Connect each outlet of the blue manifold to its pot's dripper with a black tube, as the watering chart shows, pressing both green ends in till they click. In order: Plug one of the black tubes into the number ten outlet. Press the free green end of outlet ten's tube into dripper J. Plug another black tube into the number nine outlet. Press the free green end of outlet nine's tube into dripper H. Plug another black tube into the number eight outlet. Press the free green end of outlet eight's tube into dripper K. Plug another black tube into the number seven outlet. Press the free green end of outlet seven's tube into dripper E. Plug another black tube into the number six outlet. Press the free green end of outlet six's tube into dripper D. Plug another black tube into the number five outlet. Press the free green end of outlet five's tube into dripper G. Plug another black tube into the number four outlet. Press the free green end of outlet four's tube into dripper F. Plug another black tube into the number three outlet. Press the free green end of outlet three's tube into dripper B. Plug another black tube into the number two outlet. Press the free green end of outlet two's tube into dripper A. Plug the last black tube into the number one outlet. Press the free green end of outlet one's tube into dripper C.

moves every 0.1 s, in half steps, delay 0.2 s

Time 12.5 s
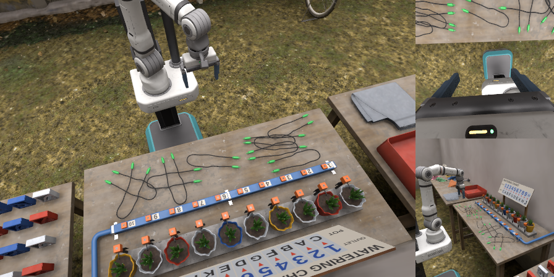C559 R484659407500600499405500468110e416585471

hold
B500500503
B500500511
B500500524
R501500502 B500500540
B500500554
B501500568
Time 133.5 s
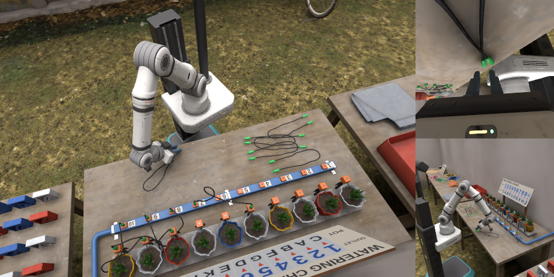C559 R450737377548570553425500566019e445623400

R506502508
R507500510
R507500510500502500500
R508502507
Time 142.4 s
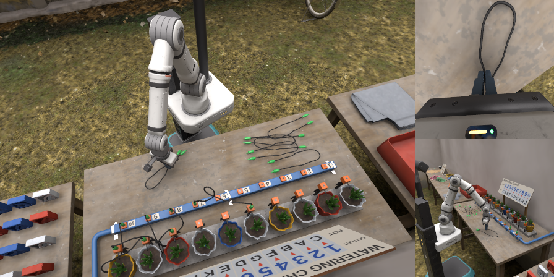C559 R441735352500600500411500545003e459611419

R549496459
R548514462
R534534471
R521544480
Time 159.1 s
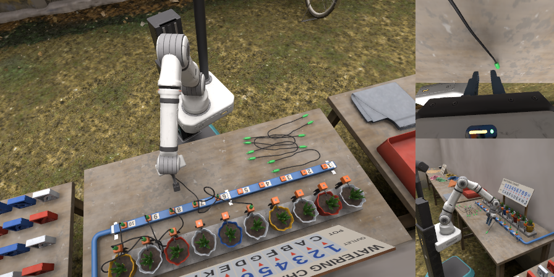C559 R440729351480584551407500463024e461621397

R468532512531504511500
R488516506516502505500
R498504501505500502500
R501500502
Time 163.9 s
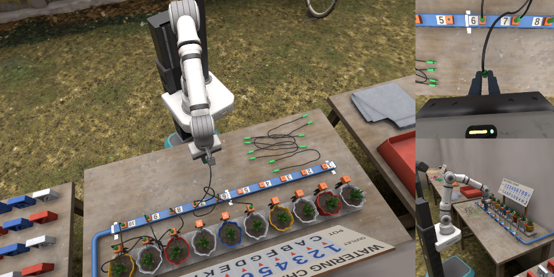C559 R495703342503599489405499468012e473607432

R605488463469518492500
R604490462468518494500
R604494457468518494500
R603496451468518494500
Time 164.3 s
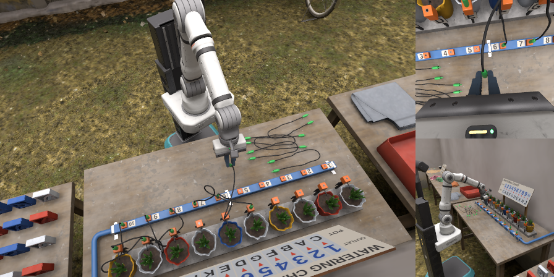C559 R518699335506594465402499482012e477607432

R598500447469518496500
R595502439467518497500
R585508429468518499500
R573514419469516500500
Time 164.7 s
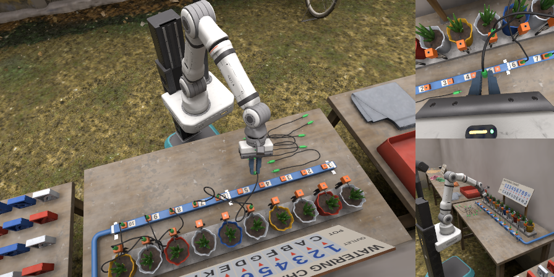C559 R539699324502583444400500496012e488611425

R546516424473514500500
R522516439479510499500
R507508465487504500500
hold
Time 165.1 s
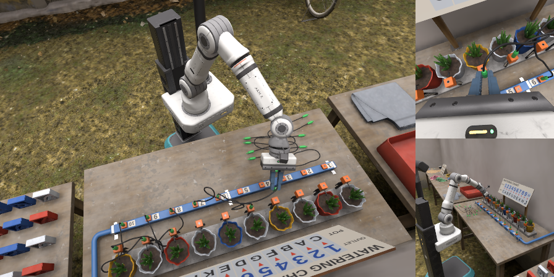C559 R550702309495571430400500507012e499618414

hold
R500500500
hold
hold
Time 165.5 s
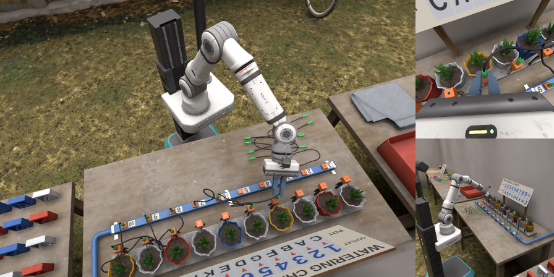C559 R550702307495569428400500507012e500618413

R499500498
hold
hold
hold
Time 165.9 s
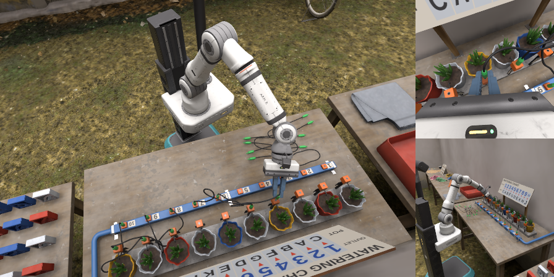C559 R550702307495570428400500507012e500619413

R500510500498500501500
R502518499
R502518499498500501500
R500514500
R499516503
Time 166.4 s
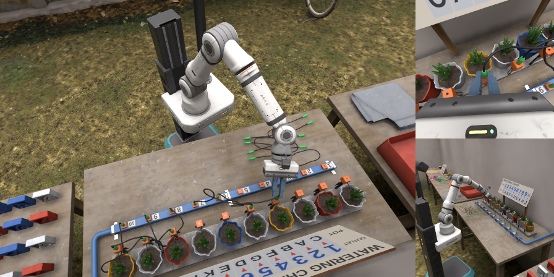C559 R551705307495569428400499507012e501619412

R500520500503502501500
R500528500
R500532500506500499500
R499530498511498499500
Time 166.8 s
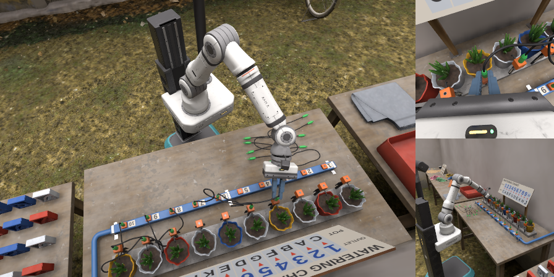C559 R551707307494568427400499508012e502620411

R500520500
R500520500505500502500
R500518500501500502500
R500510500498500501500
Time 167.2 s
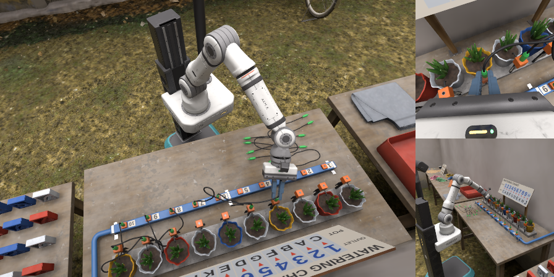C559 R551709307495570428400500507012e502620410

R500502500
R500500500501500502500
hold
hold
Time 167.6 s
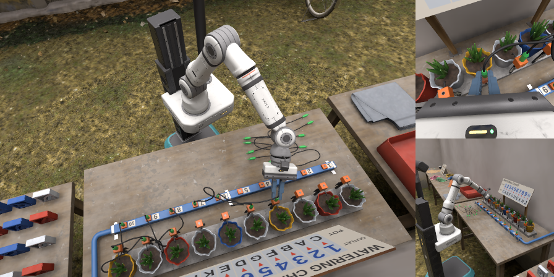C559 R551709307494569427400499507012e502620411

R500500500500500500512
hold
hold
hold
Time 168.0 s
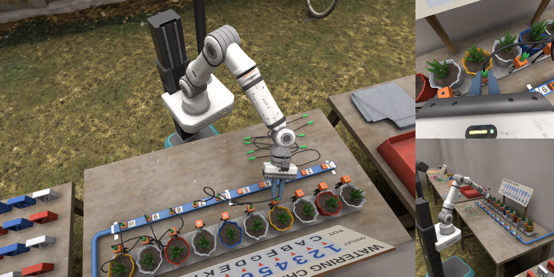C559 R551709307494569427400499507023e502620411

R499496503
R500484518502498499500
R504470534504496500500
R507460544513484500500
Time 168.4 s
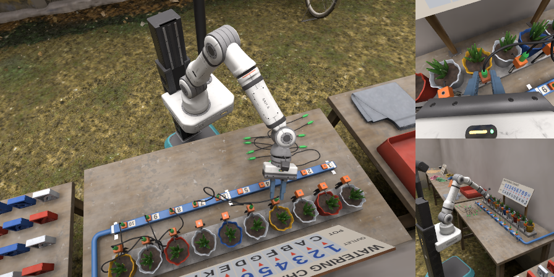C559 R551707308495569428400499506024e501619412

R509462543521474501500
R507466539522470500500
R509472536525470501500
R509474536527468504500
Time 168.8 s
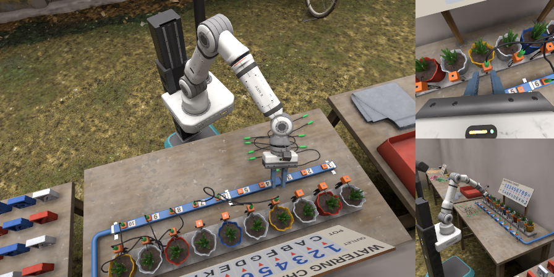C559 R552699317505577437401499490024e495614420

R511474539528464506500
R515472546529460508500
R519476553532456510500
R523486558533452516500
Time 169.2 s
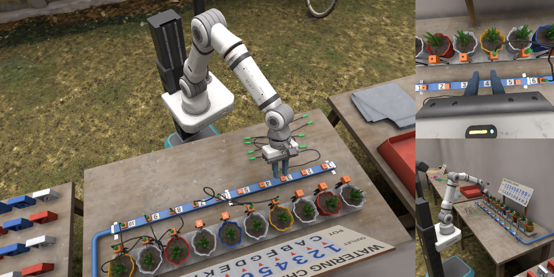C559 R555693326516589457407499464024e491612422

R524498560532452519500
R524518555532452522500
R520534548528452524500
R516550539525452527500
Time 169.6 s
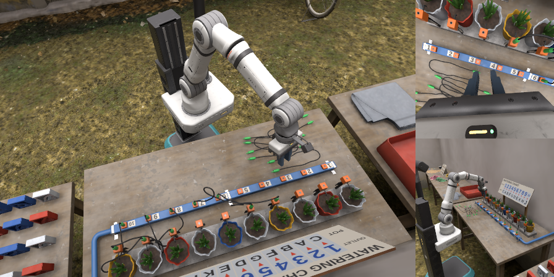C559 R559693339513598484425499433024e495614419

R511556530525452530500
R509560522521452532500
R508562516517452532500
R506562512513452534500
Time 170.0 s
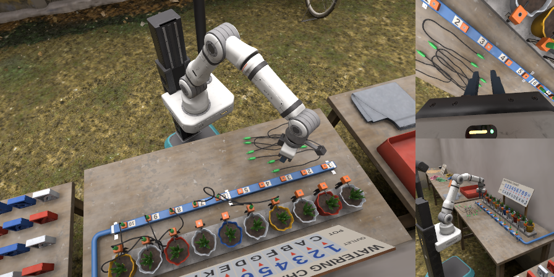C559 R563706346489599504459500409024e506622411

R505564509511454535500
R504564507507454535500
R501564506505452536500
R500564504501452536500
